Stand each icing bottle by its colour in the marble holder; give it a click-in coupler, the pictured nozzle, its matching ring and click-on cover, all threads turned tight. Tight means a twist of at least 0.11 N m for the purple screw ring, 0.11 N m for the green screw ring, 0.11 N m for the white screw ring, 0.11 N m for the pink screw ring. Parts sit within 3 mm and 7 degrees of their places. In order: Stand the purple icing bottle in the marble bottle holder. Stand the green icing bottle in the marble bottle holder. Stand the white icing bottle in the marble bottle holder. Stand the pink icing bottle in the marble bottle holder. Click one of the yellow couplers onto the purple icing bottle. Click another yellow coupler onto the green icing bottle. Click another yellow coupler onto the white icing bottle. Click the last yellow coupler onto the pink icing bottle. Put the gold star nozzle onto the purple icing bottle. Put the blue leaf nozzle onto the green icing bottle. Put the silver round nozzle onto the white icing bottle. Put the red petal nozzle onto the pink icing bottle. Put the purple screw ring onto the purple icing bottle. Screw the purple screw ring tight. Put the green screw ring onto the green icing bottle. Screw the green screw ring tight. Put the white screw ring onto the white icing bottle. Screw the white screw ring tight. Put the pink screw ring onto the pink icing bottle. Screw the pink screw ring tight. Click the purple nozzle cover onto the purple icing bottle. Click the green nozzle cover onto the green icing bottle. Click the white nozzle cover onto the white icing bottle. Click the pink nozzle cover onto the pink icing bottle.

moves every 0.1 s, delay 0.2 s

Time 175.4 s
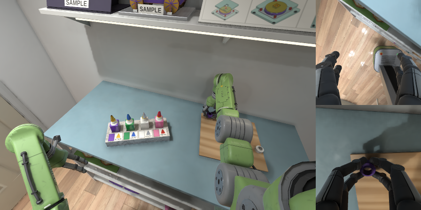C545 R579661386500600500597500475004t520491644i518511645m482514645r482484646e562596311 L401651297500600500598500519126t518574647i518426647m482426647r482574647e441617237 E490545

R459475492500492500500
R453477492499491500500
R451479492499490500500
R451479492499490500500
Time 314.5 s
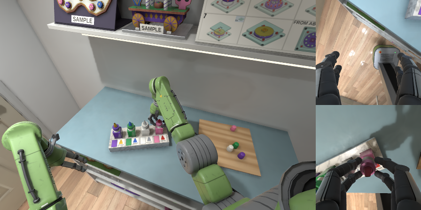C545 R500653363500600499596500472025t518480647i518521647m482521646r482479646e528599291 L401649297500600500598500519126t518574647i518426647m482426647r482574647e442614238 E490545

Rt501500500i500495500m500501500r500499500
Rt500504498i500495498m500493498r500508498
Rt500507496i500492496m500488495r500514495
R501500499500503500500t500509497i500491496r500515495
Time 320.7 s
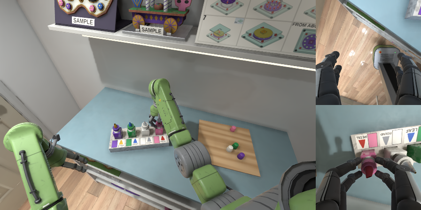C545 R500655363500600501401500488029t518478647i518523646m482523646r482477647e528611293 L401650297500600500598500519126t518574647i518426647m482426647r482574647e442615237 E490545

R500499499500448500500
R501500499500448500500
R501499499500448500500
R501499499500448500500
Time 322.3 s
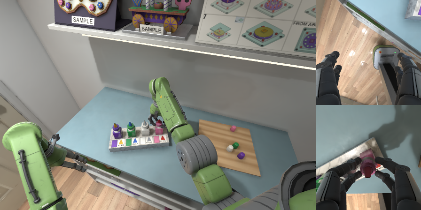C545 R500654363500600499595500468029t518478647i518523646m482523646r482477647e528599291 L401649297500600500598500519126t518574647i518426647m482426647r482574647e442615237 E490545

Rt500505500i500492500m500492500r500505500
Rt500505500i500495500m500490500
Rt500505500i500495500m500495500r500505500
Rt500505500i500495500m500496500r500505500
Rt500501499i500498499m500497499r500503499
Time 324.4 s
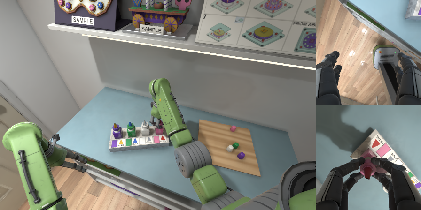C545 R500654363500600500434500425012t519486646i518513645m482513646r482484646e528610293 L401649297500600500598500519126t518574647i518426647m482426647r482574647e442615237 E490545

R501499499500552500500
R501499499500552500500
R501499499500552500500e499502502
R501499499500552500500e500499502
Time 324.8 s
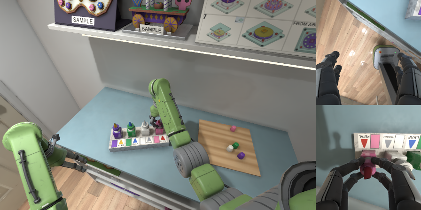C545 R500654363500600500400500492012t519486646i518513645m482513646r482484646e527614294 L401649297500600500598500519126t518574647i518426647m482426647r482574647e442615237 E490545

R501499499500552500500e500498501
R501499499501552500500
R501499499501552500500
R501499499500552500500
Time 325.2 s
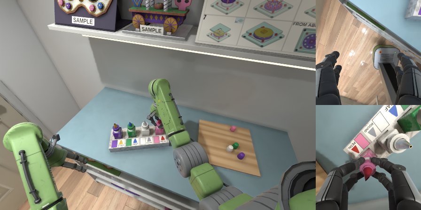C545 R500655363500600500423501564012t519486646i518513645m482513646r482484646e527615294 L401650297500600500598500519126t518574647i518426647m482426647r482574647e442615237 E490545

R501499499500552500500t499507497i501491497m501487495r501512495
R501499499500552500500t499505498i501493498m501490496r501509497
R501499499500553500500t499507497i501492497m501488495r501510496
R501499498500553500500t500509497i501491497m501486495r501511496
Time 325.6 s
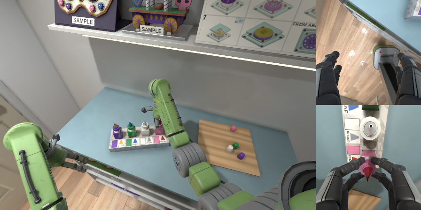C545 R500655363500600500490500599012t519485646i518513645m482514646r482485645e527618295 L401650297500600500598500519126t518574647i518426647m482426647r482574647e442615237 E490545

R502499498500549500500t500510496i501490496m501484493r501512495
R501499498500531500500
R501499499500513500500
Rt500510496e501494498
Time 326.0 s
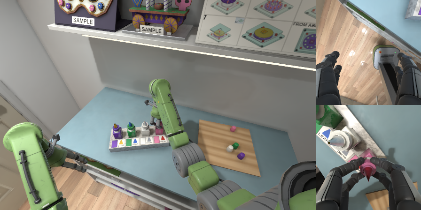C545 R500655363500600499557501582011t518484646i518512645m482514646r482486645e527620296 L401650297500600500598500519126t518574647i518426647m482426647r482574647e442615237 E490545

hold
hold
R501499499500508500500
R503499499500514500500
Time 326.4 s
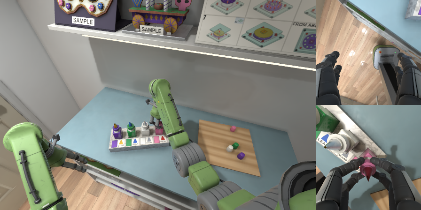C545 R500655363500600499561501579011t519485646i518512645m482514646r482486645e527619296 L401650297500600500598500519126t518574647i518426647m482426647r482574647e442615237 E490545

R503499499500511500500
hold
hold
Rt499508497i501494498m501488496r501509497
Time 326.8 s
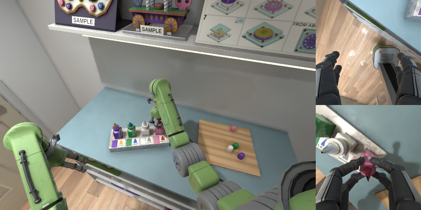C545 R501655363500600499570501571011t519485646i518512645m482514646r482486645e527620296 L401650297500600500598500519126t518574647i518426647m482426647r482574647e442615237 E490545

Rt500503499i500498499m500496499r500503499
Rt500499500i500501500m500501500r500499500
R502499499t500499500i500501500m500501500r500499500
Rt500498500i500502500m500502500r500498500
Rt500498500i500503500m500502500r500498500
Rt500495500i500508500m500507500r500494500
Rt500489500i500515501m500511500r500488500
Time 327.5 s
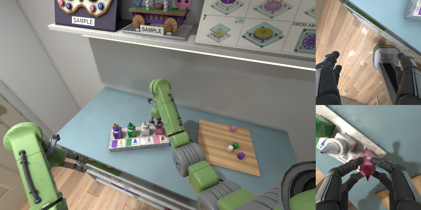C545 R501655363500600499571501571015t519482646i518513645m482516646r482484646e527620296 L401650297500600500598500519126t518574647i518426647m482426647r482574647e442615237 E490545

Rt499488500i500516501r500486500
Rt499494500i500509501r500492500
Rt499500500i500503500m500503500r500498500
Rt500502500i500499500
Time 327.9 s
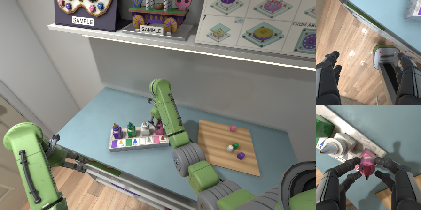C545 R501655363500600499571501570033t519474646i518523646m482523646r482476646e527620296 L401650297500600500598500519126t518574647i518426647m482426647r482574647e442615237 E490545

R501497499
R501489499
R501479498
R502468496
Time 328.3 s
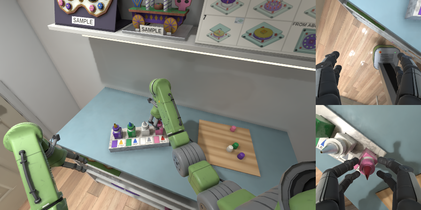C545 R501654363500600499571501570041t518471646i518528646m482527646r482472646e527619296 L401650297500600500598500519126t518574647i518426647m482426647r482574647e442615237 E490545

R504463492
R512471484500499500500
R523485476500498500500
R534502473500496500500
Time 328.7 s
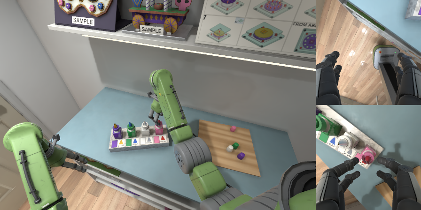C545 R502641361500600499571500570040t518472646i518528646m482528646r482472646e527608294 L401650297500600500598500519126t518574647i518426647m482426647r482574647e442615237 E490545

R542513475500495500500
R548519481500495500500
R551519487499495499500
R553516493499494499500e519507488
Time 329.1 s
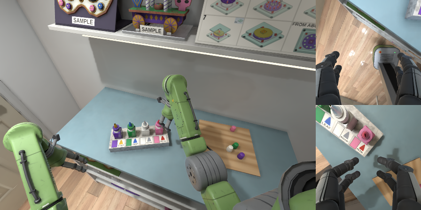C545 R517643351500600500567500574040t518472646i518528646m482528646r482472646e535608283 L401650297500600500598500519126t518574647i518426647m482426647r482574647e442615238 E490545

R554512498500494499500e518504493
R555511502500494500500e517503498
R555511504500494500500e516503503
R554510505500494499500e516502506
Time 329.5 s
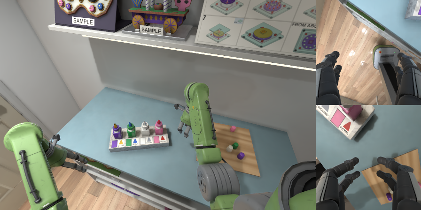C545 R539650349500600500560500580040t518472646i518528646m482528646r482472646e544612276 L401650297500600500598500519126t518574647i518426647m482426647r482574647e442615238 E490545

R553510506500494499500e516501508
R554510506500494499500
R554510505501495499500
R554510502501495499500
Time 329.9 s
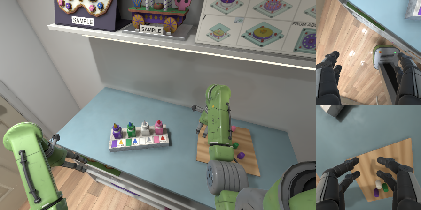C545 R563654352500600499553501585040t518472646i518528646m482528646r482472646e551612279 L401649297500600500598500519126t518574647i518426647m482426647r482574647e442615238 E490545

R553510498500494499500
R552510492500494499500
R552510487501494499500
R549509479501494500500e517501492
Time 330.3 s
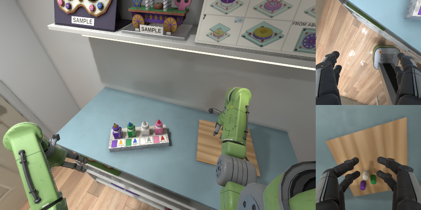C545 R586659353500600499545501589040t518472646i518528646m482528646r482472646e559613282 L401650297500600500598500519126t518574647i518426647m482426647r482574647e441615238 E490545

R544510471500494500500e513501487
R538510464500495499500e509503482 Le500501501
R532510461500495499500
R524510464500496499500
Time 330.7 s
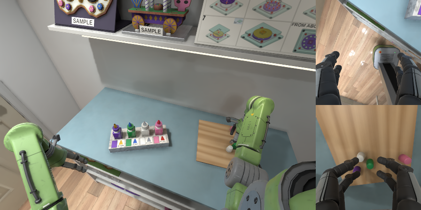C545 R606665343499600499537501593040t518472646i518528646m482528646r482472646e566614280 L401650297500600500598500519126t518574647i518426647m482426647r482574647e441615237 E490545

R516510470500497499500
R509511479
R505511487500499500500
R502507493
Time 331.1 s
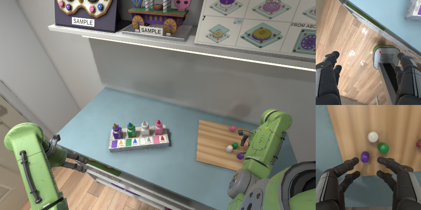C545 R616669330500600500532500595040t518472646i518528646m482528646r482472646e568617272 L401650297500600500598500519126t518574647i518426647m482426647r482574647e441616238 E490545

hold
hold
hold
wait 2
R499499499
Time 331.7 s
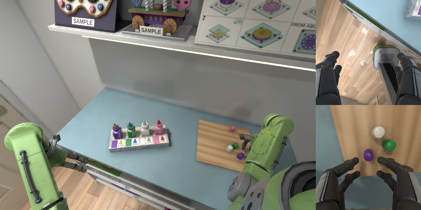C545 R617672328500600500531500595040t518472646i518528646m482528646r482472646e567619269 L401650297500600500598500519126t518574647i518426647m482426647r482574647e441616238 E490545

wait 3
R499508500
R499517500
R499518500
R499514499
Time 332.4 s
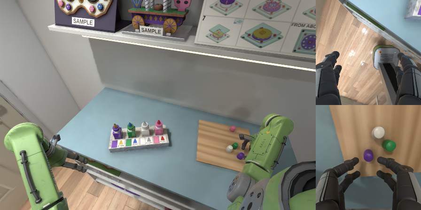C545 R617673328500600500531500595040t518472646i518528646m482528646r482472646e567620269 L401650297500600500598500519126t518574647i518426647m482426647r482574647e441616238 E490545

R499508499
hold
hold
hold
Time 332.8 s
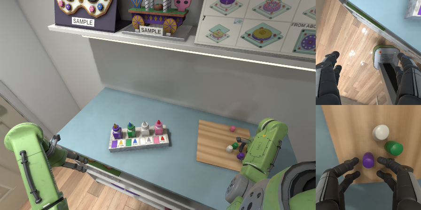C545 R616680328500600500531500595040t518472646i518528646m482528646r482472646e567622269 L401650297500600500598500519126t518574647i518426647m482426647r482574647e441616238 E490545

Rt500502500i500498500m500498500r500502500
Rt500508500i500492500m500492500r500507500
Rt500511500i500489500m500489500r500511500
Rt500511500i500489500m500489500r500511500
Rt500501500i500499500m500498500r500501500
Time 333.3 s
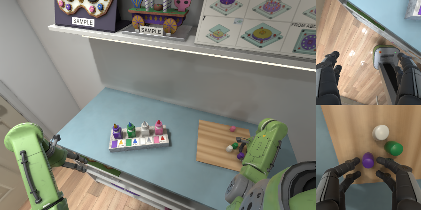C545 R616680328500600500531500595032t518476646i518524646m482524646r482475646e567622269 L401650297500600500598500519126t518574647i518426647m482426647r482574647e441616238 E490545

Rt500504498i500493497m500495498r500504498
Rt500508496i500487494m500490495r500509496
R500500499t500511496i500484494m500487494r500513495
R500498499i500486495m500490496
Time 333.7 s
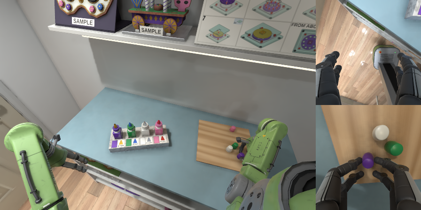C545 R616680328500600500531500595023t518480646i518520646m482516645r482482645e567622269 L401650297500600500598500519126t518574647i518426647m482426647r482574647e441616238 E490545

R499489499t500512496i500484495m500494498r500507498
R496479499500499500500
R487470501500497500500
R476467504500495500500
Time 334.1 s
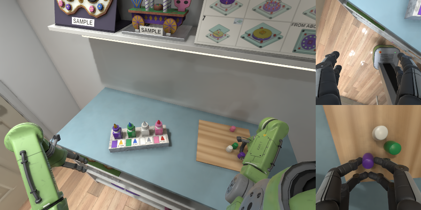C545 R616677328500600500531500595021t518482646i518519646m482506641r482493642e567622269 L401650297500600500598500519126t518574647i518426647m482426647r482574647e441616238 E490545

R462473506500492500500
R452483508499490501500
R448488509499489501500
R447489510500488501500
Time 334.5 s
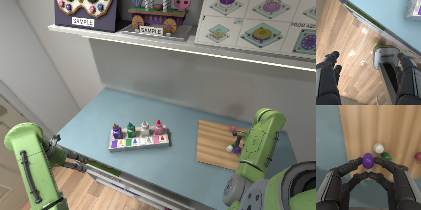C545 R607666330501600500524499597021t518482646i518519646m482506642r482493642e562618268 L401650297500600500598500519126t518574647i518426647m482426647r482574647e441616238 E490545

R446490510500488501500
R446490509500488501500
R446490509500487501500e487502499
R446489510500487501500e488501502
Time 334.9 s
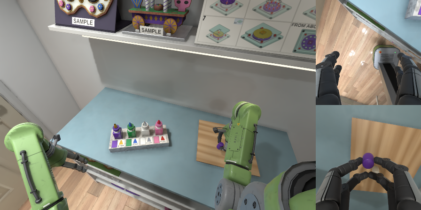C545 R584661334500600500507500600021t518482646i518519646m482506642r482493642e555617265 L401650297500600500598500519126t518574647i518426647m482426647r482574647e441616238 E490545

R446489510500487501500e489499505
R447489510500487501500e489498507
R447490509500486501500e489497509
R447490509500486501500e488494510
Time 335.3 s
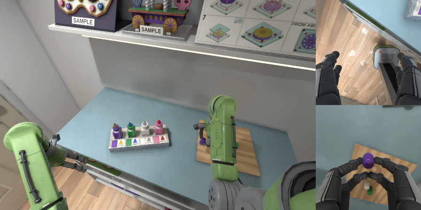C545 R561656338500600500488500599021t518482646i518519646m482506642r482493642e550616265 L401650297500600500598500519126t518574647i518426647m482426647r482574647e441615238 E490545

R447489509500487501500e487491512 Le500501500
R447488510500487501500
R448487509500486501500
R448486509500486501500
